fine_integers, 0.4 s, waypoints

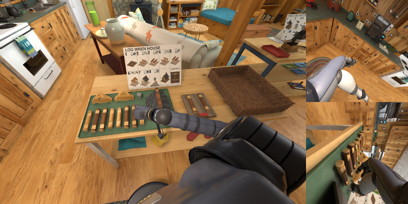R 506 -249 65, 69 -37 -63, 47 88 0, 19, tips 15 23 124, 15 70 125, 6 44 74, -10 40 66, -21 39 60. L 485 384 507, 89 -7 -45, 6 -96 28, 96, tips 15 12 123, 21 -106 124, 4 -106 125, -13 -107 122, -28 -104 102. Base. Head -36 48. Camera 134 -76 622, 53 -37 -76, -58 -81 -1
50624,-24880,6483,5530,21910,-2640,1886,1475,2294,12400,1505,7004,12542,619,4354,7409,-976,4021,6627,-2089,3937,5956,48485,38361,50683,24938,2969,15197,9600,1505,1200,12308,2109,-10567,12423,398,-10621,12530,-1253,-10690,12154,-2813,-10439,10221,0,0,0,-6228,8389

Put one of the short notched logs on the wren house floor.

50705,-25117,2303,5508,21853,-2744,1885,1442,2301,12415,1479,7033,12543,613,4353,7398,-979,4019,6634,-2064,3947,5956,48476,38375,50679,24927,2977,15203,9600,1505,1200,12308,2109,-10567,12423,398,-10621,12530,-1253,-10690,12154,-2813,-10439,10221,22,-1,-4,-6228,8389
